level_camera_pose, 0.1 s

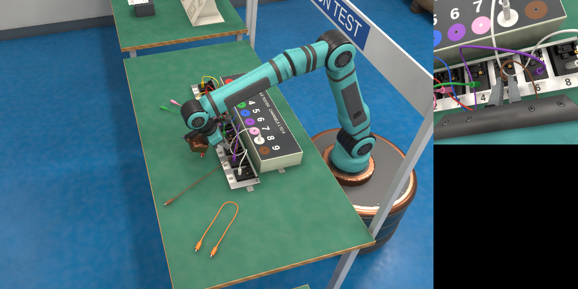R 36 1110 1063, 52 84 15, 28 0 -96, 11. Base. Camera 1962, 0 72 69, 100 0 0
R509777516552584515528500404011 B500500500

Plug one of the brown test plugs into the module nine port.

R509777516551585515528500404000
